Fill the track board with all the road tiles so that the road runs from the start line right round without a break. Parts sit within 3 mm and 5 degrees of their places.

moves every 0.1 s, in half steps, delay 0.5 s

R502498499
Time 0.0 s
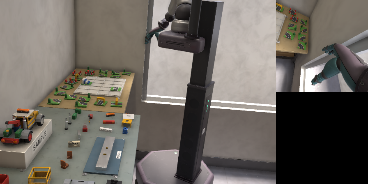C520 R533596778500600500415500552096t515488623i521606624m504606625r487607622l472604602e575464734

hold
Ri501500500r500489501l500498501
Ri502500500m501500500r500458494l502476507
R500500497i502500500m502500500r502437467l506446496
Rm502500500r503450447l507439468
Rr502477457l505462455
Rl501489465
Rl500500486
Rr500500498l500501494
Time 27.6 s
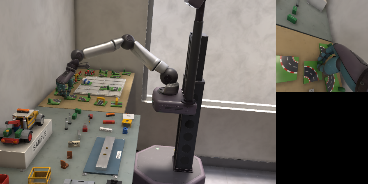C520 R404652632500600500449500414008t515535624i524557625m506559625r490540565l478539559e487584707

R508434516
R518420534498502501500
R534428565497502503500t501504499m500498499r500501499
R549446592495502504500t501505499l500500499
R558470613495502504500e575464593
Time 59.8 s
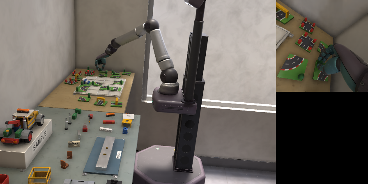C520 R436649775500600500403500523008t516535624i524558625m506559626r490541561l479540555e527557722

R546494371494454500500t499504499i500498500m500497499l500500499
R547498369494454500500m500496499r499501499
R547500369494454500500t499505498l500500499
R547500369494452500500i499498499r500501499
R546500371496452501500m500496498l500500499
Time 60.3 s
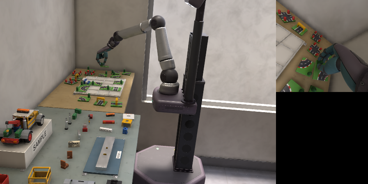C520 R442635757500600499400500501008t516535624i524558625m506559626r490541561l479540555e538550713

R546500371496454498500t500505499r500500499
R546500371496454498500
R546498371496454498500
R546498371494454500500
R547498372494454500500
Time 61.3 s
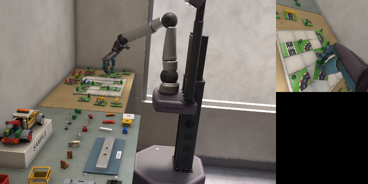C520 R461635700504600494423499436007t515535624i523557625m506558625r490542559l478540554e552545695

R543498380496458498500
R534498404496466501500
R524498433496476501500
R515500464497486500500
hold
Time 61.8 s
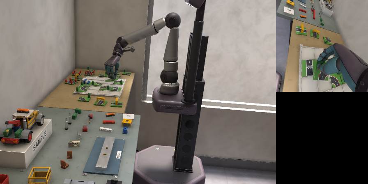C520 R470635672507600493450497413007t515535624i523557625m506558626r490542559l478540554e555544690

hold
hold
hold
hold
R501498504
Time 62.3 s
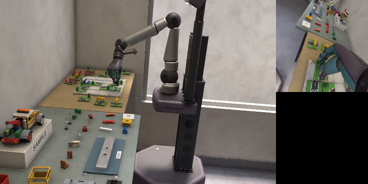C520 R476635654508599493469495405007t515535624i523557625m506558626r490542560l479540555e555544691

hold
R501500504
R500500503
hold
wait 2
R506524500499508508500
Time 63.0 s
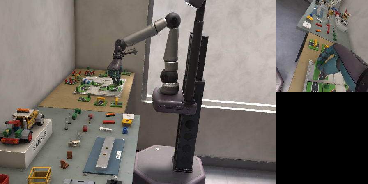C520 R476635655509599492469495405007t515535624i523557625m506558626r490542560l479540555e554544691

R509546498500512516500
R509558498502512514500
R506552498
R503538500500502503500
R500524503
R496510508
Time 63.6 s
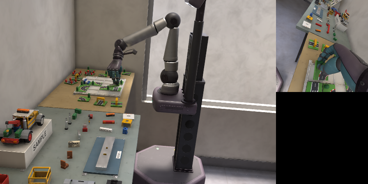C520 R476637655506599492468494406007t515535624i523557625m506558626r490542560l479540555e555544690

R495506509501500502500
R498512504509500508500
R506518495514500514500t501503500m500497499
R508516494514500514500t500501500i500499500m500499500
Rt500498500i500501500m500501500
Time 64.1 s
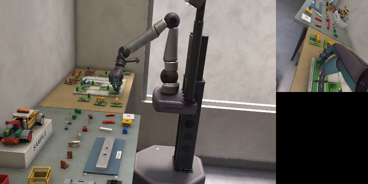C520 R477647654501600492464493407007t515535624i523557625m506558626r490542560l479540555e553545692

Rt500497500i500503500m500504500
Rt500495500i500505500m500506500
R501498502t500495500i500505500m500506500r500500502l500500502
Rl500499504
Rt500499500
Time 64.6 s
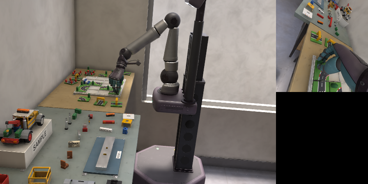C520 R477649654494600499465497407008t515535625i524558626m506558626r490542560l479540555e555544690

R501496502r500500502
R501480502m500499500r500500502l500500502
R502462499r500500502
R493448488500498500500r500500502
R483448473500496497500r500499501
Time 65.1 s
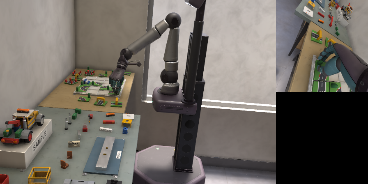C520 R477649654494600500465498407020t515529625i524564625m506565626r490541562l478539557e555544690

R465462446500490497500r500499501l501500500
R449480423500486494500r500499501e416506555
R438494404500484494500e381516566
R432500397499484496500
R432506397499482496500
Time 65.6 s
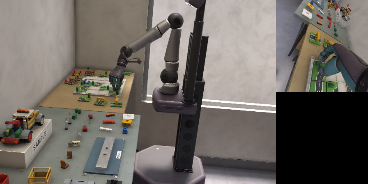C520 R476643653494600500465498406020t515529625i524564625m506564626r490541565l478539560e559544687

R436514402500484497500
R450526422500486497500
R467532445499490498500
R484524472
hold
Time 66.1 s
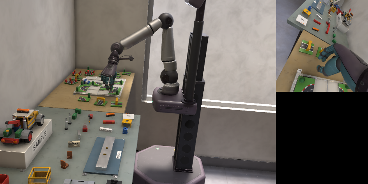C520 R464640635498600500475500403020t515529625i524564625m506564626r490540566l479539560e535548698

R499500498
hold
hold
R504508502
R504518502t500506500i500495500m500494500
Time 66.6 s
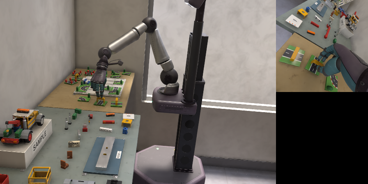C520 R455645621501600500484500401020t515530625i524564625m506564626r490540566l479539560e519554697

R504520502501500502500
R501514502t500506500i500495500m500494500
R501506502t500502499i500499499m500498499
Rt501506498i499498499m500497498r500500499l500500499
Rt501508497i499497499m500496498r500500497l500500497
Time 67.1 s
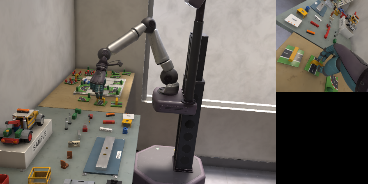C520 R455647621500600500483500401017t515531625i524563626m506563626r490540566l479539560e518555698

hold
Rr500500497l501500497
R503496503t500506498r500500497l501501498
R503480503500502500500l501501498
R502460506500504500500r500500497l500500498
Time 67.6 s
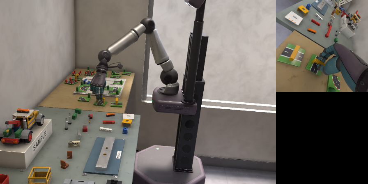C520 R455649621500600500483500401009t515535624i523559625m506558625r490540565l479539559e517555697

R500438513500514500500
R499430524503524500500r500501498l500500498
R500442534504536499500
R501464541504542499500
R500484544504546499500r499501499l500501499
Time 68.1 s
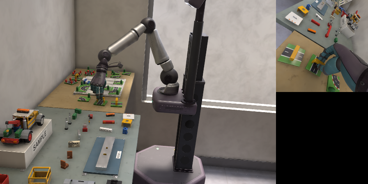C520 R455646621500600500483500402008t515535624i523559625m506558625r490540560l479540555e519554697

R499494545506548500500
R499498545506548500500
R499498545506548500500
R499498545506548500500
R500498544506548500500
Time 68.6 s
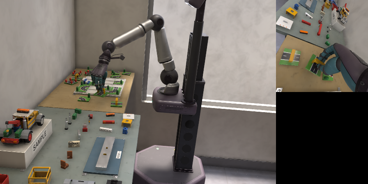C520 R455636628501600503458503409008t515535624i523559625m506558625r490541558l479540553e533548694

R500498544506548498500
R500498544506546498500
R499498545506546498500
R499498545506548500500
R500498547506548500500
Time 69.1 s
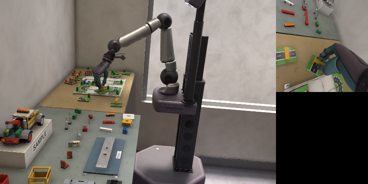C520 R454636638503600506429506430008t515535624i523559625m506558625r490542558l478541552e543546691

R499498545506548500500
R499498545506548500500
R499498545506548500500
R499498545506548500500
R498500544506544498500
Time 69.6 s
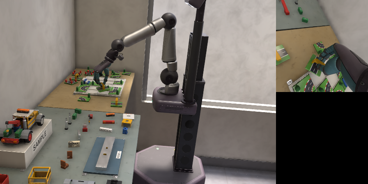C520 R454636648506599509409509460008t515535624i523559625m506558625r490542558l478541552e549545689

R498500535504536499500
R499500524503526500500
R500498513503514500500
hold
hold
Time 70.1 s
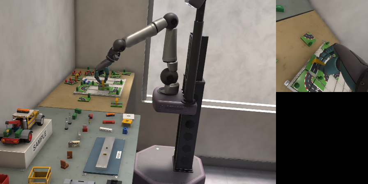C520 R454636657510599510401510495008t515535624i523559625m506558625r490542558l478541552e551545688

hold
R505516503498498504500
R508534504498494507500
R508544504t499506499i500498499r500501499
R505540503498496504500
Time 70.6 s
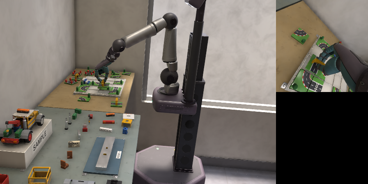C520 R453636660512599510401511506008t515535624i523559625m506558625r490542558l478541552e550545688

R501528502
R500518500
R496508495498500501500
R493504495497500503500
R501504502487500513500
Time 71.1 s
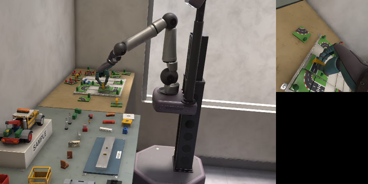C520 R454642660508599510400508504009t515535624i523559625m506558626r490542557l478541552e549545688

R511508509481500521500t500504499m500497499
R515506511483500520500t501502500i500499500m500499500
Rt501499500i500501500m500502500
Rt500497500i500504500m500504500
R501498502498500501500t500496500i500505500m500505500
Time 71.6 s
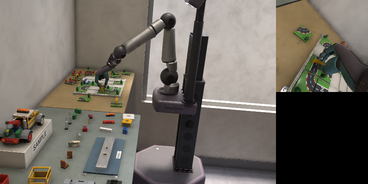C520 R453645660506600507400506503009t514535625i524559625m506558625r490542557l478541552e547545688

Rt500496500m500504500
Ri500501501m500503500r500500503l500499503
Rr500499504l500499504
Rr500499503l500499503
R503486497i500500499r500497504
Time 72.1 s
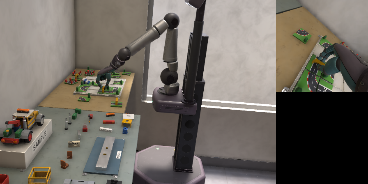C520 R454646661497600500400497503015t514532625i524562625m506562626r490542557l478541552e552545688

R508472491r500498504l501500502
R520470468i500501500
R536480444502498499500r500500502
R550490416502496499500r500501502l500500502
R558496402500494497500
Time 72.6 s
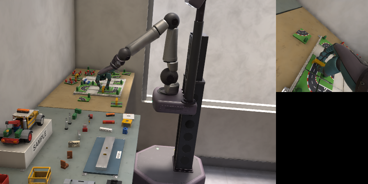C520 R454645661497600499400497503019t515529625i524563626m506565626r490541561l478540556e553545688

R564498392500494497500
R565500391500494497500
R565502391l501499501
R561508399500496497500
R550516416499496498500
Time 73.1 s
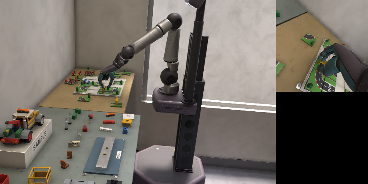C520 R462641647498600500400498501020t515529625i524564626m506565626r490540566l478540559e557545688

R535524442
R520520471499498498500
R509510489
hold
R501500502
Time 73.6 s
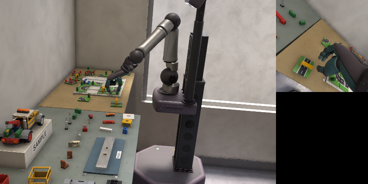C520 R475642624499600500400499498020t515529625i524564626m506565626r490540566l479539560e552545686

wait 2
R501510502
R502518499t500506500i500494500m500494500
R502522499
R500514500t500506500i500494500m500494500
R501508502t501503499i500498499m500498499
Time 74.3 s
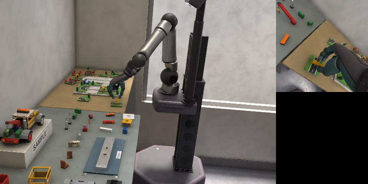C520 R478645620500600500400500497020t515529625i524564626m506565626r490540566l479539560e548545685

Rt501507498i499497499m500497498r500500498l500500498
R503502503t501508497i499497499m500497498r500500497
Ri499496499l501500497
Rr500500497
R500496503m499496499r500500497l501501497
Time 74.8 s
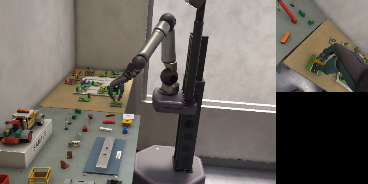C520 R477648620500600500400500497010t515534625i524559626m506559626r490540566l479539560e546545683

R498482504r500500497
R492462509
R473438527502502499500m500497499r500501497l500500498
R452424548503504497500
R431436571506504495500
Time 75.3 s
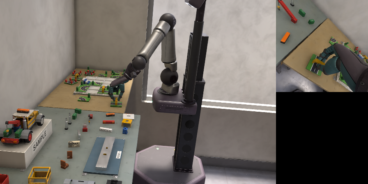C520 R478649620500600500400500497008t515535624i523559625m506559625r490540562l479539556e546545684

R417456582505506493500t500507498r500501499l500501499
R411478590506506492500
R408490593505506493500
R408498593508506494500
R408500593506506495500
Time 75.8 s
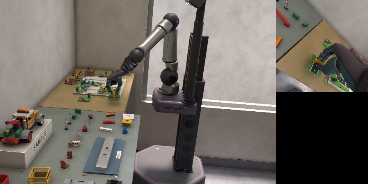C520 R471637627502600502400502499008t515535624i523559625m506558626r490541559l479540553e552545687

R410500591508508494500
R414498588506506495500
R433498569505506496500
R453498550503504497500
R476498528
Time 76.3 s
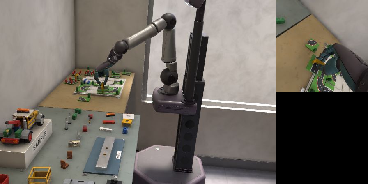C520 R451635647508600506400507503008t514535624i523558625m506559626r490542558l479541552e545545687

hold
hold
hold
hold
hold
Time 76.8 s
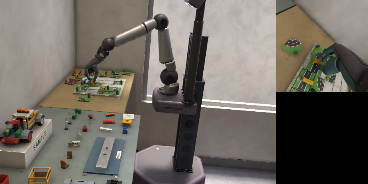C520 R437635661512599509401511507008t514535624i523558625m506559626r490542558l479541552e535547688

R503498500
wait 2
R506518500500500503500
R506538500500500506500
R507550502
R505546503501500504500
R504532502
R502518499
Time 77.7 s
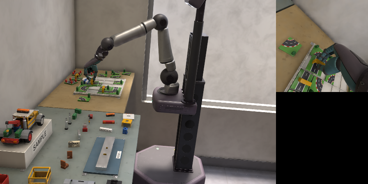C520 R437635661511599509401510508008t514535624i523558625m506559626r490542558l479541552e535547688

R496508495
R493504495497500503500
R501506502487500513500
R511508509480500522500t500505499i500497499
R515506511483500520500t501502500i500499500m500499500
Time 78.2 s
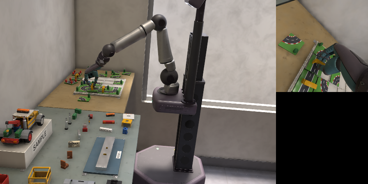C520 R437644661508599510401508508008t514535624i523558625m506559626r490542558l479541552e533548687

Rt501500500i500502500m500502500
Rt500498500i500504500m500504500
R501498502498500501500t500496500i500505500m500505500
hold
Ri500503500m500503500r500500502l500500502
